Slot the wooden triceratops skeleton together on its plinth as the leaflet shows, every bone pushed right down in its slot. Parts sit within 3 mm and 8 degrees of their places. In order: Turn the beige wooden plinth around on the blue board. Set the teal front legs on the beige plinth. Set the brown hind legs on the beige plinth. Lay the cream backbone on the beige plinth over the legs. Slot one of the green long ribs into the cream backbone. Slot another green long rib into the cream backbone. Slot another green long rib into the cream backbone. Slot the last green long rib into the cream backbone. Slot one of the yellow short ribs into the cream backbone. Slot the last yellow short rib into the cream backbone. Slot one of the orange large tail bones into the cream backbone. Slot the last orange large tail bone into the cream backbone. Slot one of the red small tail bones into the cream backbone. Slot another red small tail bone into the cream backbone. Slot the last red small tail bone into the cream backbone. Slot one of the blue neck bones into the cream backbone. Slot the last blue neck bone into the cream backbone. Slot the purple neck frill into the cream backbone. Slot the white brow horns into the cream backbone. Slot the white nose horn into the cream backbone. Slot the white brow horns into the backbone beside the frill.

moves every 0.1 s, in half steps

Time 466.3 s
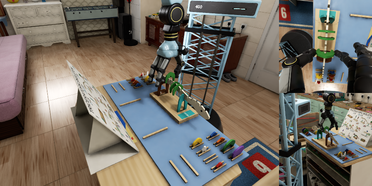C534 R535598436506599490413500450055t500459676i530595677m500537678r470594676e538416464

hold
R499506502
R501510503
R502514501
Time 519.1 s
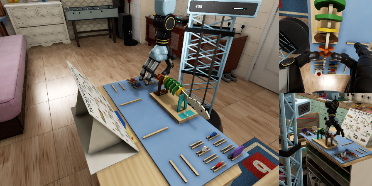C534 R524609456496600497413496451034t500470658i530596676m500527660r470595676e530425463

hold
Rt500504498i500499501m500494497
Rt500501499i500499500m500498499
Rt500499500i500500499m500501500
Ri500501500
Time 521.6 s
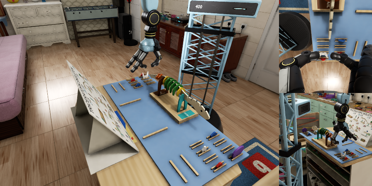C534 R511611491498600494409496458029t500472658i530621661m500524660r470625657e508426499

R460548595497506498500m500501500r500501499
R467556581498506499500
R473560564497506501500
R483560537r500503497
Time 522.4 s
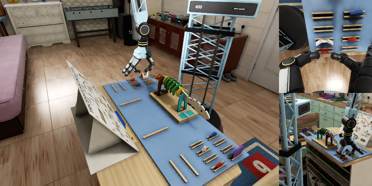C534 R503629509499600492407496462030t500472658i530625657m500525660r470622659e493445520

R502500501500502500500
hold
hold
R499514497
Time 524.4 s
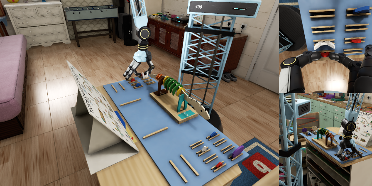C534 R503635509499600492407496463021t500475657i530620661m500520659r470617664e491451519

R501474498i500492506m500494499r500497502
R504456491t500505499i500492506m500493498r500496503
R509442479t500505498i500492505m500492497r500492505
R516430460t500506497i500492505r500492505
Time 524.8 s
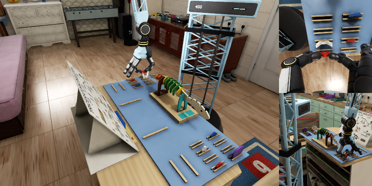C534 R504627507499600492407496463020t500476658i530610669m500519660r470613667e494443518

R524424441i500493504m500491496r500492505
R530426429i500493504r500492505
R531432422i500494503r500492505
R533438419i500495503r500494503
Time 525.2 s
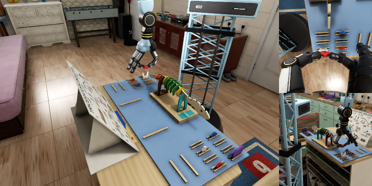C534 R509612494498600492407495463020t500476658i530601674m500519660r470602673e505428507

R534442415501500498500i500496502
R533446412
R536452411t500506498r500497501
R535462413500498500500i500498501
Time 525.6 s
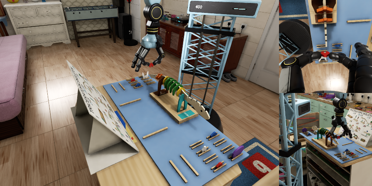C534 R515601476499600492407496464020t500476658i530597675m500520660r470598675e518417492

R534474417r500496501
R526494434
R519512453
R509530475
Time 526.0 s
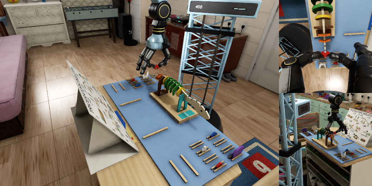C534 R521599463498600493407496463020t500476658i530596676m500520660r470594676e527415480

R503538488
R501528498
hold
hold
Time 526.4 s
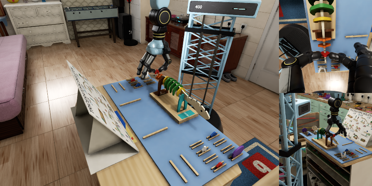C534 R521604461499600493407496463020t500476658i530596676m500520660r470594676e524420477

hold
hold
R500504500499494497500
R500508500499490497500
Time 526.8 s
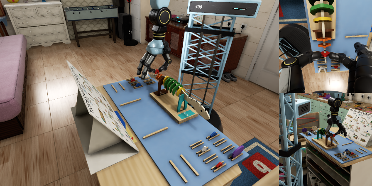C534 R521604461499600492408496461020t500476658i530596676m500520660r470594676e523420478

R498512499
R499514497
R501516498
R502518501
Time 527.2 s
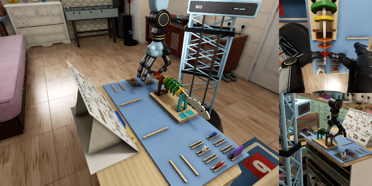C534 R521607461500600492409497459020t500476658i530596676m500520660r470594676e521423477

R499518502
R500518500
R500516500
R502514501
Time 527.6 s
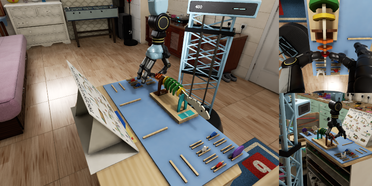C534 R521611461500600492409497459020t500476658i530596676m500520660r470594676e519427476

hold
R500502500
hold
hold
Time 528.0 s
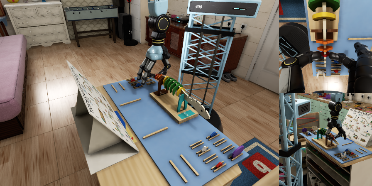C534 R521612461500600492409497459020t500476658i530596676m500520660r470594676e518427476

Rt500503498m500495498
Rt500501500m500499500
Rt500499500m500501500
hold
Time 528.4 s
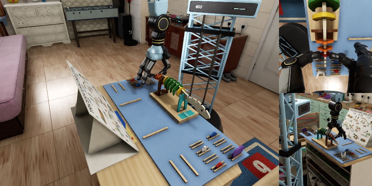C534 R521612461500600492409497459020t500476658i530596676m500520661r470594676e518427476

Rt500498500m500502500
Rt500498500i500502499m500503500r500502499
Rt500494500m500506500
Rt500496500i500503498r500504498
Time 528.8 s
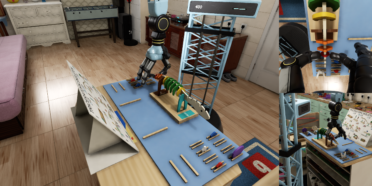C534 R521612461500600492409497459026t500474658i530597676m500523661r470595675e518427476

Rt500498500i500515491m500503500r500514493
Ri500517490r500522488
R500492500t500499500i500516490m500502500r500520488
R499476502t500497500i500514489m500504500r500514489
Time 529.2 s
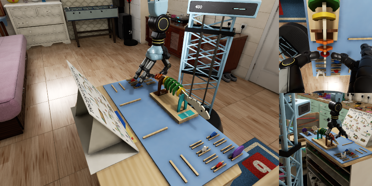C534 R521611461500600492409497459032t500471658i530613666m500526661r470616664e518427476

R490468508503500502500i500511492
R474474519508500503500r500506494
R453492532513502506500i500504497r500507494
R432508546516504508500
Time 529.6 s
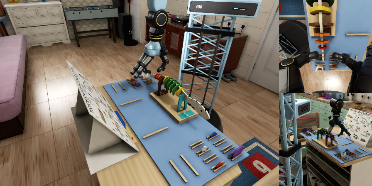C534 R516607465498600496409497459038t500469658i530624658m500530661r470618662e523422475

R421520556516504508500i500501499
R417528558516504508500r500505496
R416536560516502508500
R421544559516502508500r500502498
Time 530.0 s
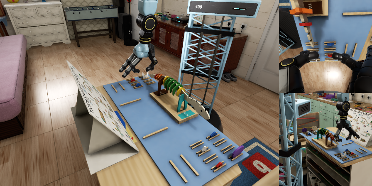C534 R500612476493600507408497461038t500468658i530624657m500530661r470624658e522428469

R429554554516502508500
R437564550516502508500
R453568539512502508500
R473562523
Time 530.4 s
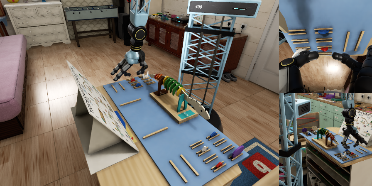C534 R487624487490598517408497462038t500468658i530625657m500530661r470625657e518443462

R490544512502500504500
R497520505
hold
R502500501
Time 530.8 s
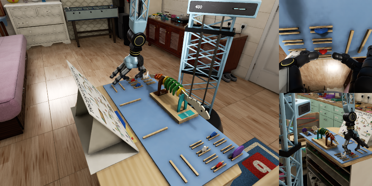C534 R486629488488598518408496462038t500468658i530625657m500530661r470625657e516449461

hold
hold
hold
R499512502
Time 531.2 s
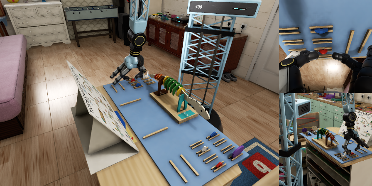C534 R486629488488598518408496462038t500468658i530625657m500530661r470625657e516449461

R497526505
R496528507
R495520504
hold
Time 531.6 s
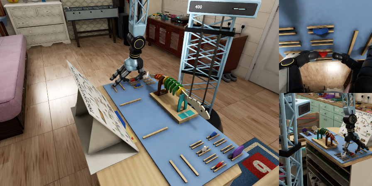C534 R485634489488598518408496462038t500468658i530625657m500530661r470625657e513453461

hold
R500500500
Rt500503500m500496499
Rt500505500m500494499
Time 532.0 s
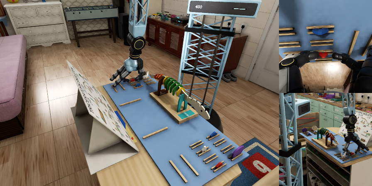C534 R485634489488598518408496462035t500470658i530625657m500528660r470625657e513454461

hold
Rt500504500m500495500
Rt500503500m500495500
Rm500495500
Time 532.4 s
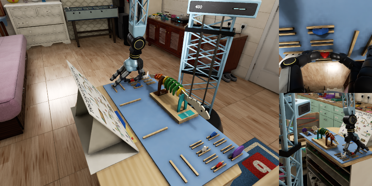C534 R485634489488598518408496462025t500474658i530625657m500522660r470625657e513454461

Rt500503500m500495500
Rt500504500m500495500
Rt500499500m500499500
Rt500501499i500498502m500497498r500498502
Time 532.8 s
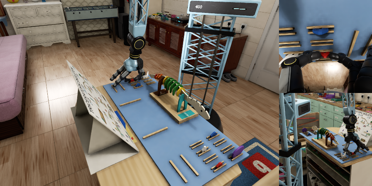C534 R485634489488598518408496462021t500475658i530625657m500519661r470625657e513454461

Rt500502498i500494505m500495497r500494505
Ri500493506r500493506
R500494500t500503499i500492506m500495498r500493506
R500484500t500504499i500492506m500494498r500492506
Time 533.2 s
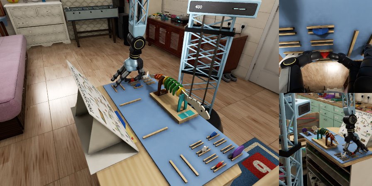C534 R485634489488598518408496462021t500475658i530617663m500519660r470618663e513453461

R504466498t500504498i500492506m500493497r500493505
R512450493t500505498i500492505m500492497r500494504
R524436482t500506497i500492505m500491496r500492505
R542428472i500492505r500492505
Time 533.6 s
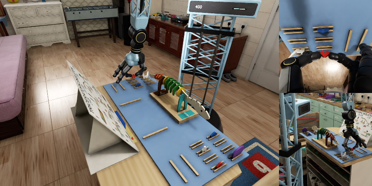C534 R488623487488598517408495462020t500475658i530607670m500519660r470609669e518445461

R557428463503500499500i500492505r500492505
R567432455i500492505r500493504
R572440451
R574446448i500496502r500496502
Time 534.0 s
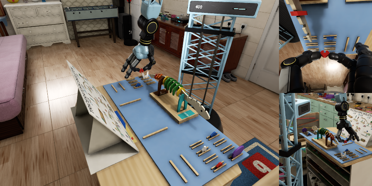C534 R501610478488598518408495462020t500475658i530599675m500519660r470601674e533431454

R574452448r500496502
R575460446
R567472455501498498500
R553488465i500499500r500498501
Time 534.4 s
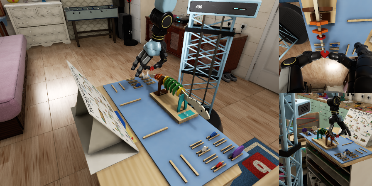C534 R516602468488598518408496461020t500475658i530597676m500519660r470598675e550423447

R534506477
R518522488
R505524496t500506498i500499500r500499500
R500516500
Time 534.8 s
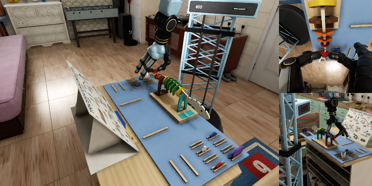C534 R519606466488598519408496461020t500475658i530595676m500518660r470596676e553426443

hold
Rr500499500
hold
R499498502498500499500
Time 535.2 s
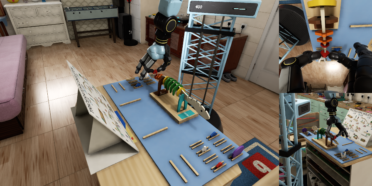C534 R519606466488598518408496461020t500475659i530595676m500518660r470595676e553426443

R497498501500492493500
R494500501499484487500
R496504500500488488500
R497506501
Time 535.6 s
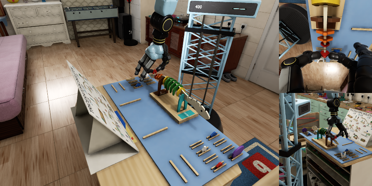C534 R518607466493598518411502455020t500475659i530595676m500518660r470595676e548425447

R501508498
R501510498
R499516502
R499518502
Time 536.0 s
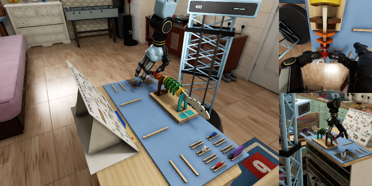C534 R518609466494598518411502455020t500475659i530595676m500518660r470595676e546428446

R502518501
R500518500
R500516500
R500514500
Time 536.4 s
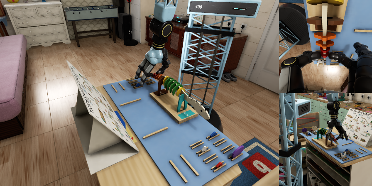C534 R518613466494598518411502455020t500475659i530595676m500518660r470595676e544431445

hold
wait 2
R500500500
hold
Rt500503498m500496498
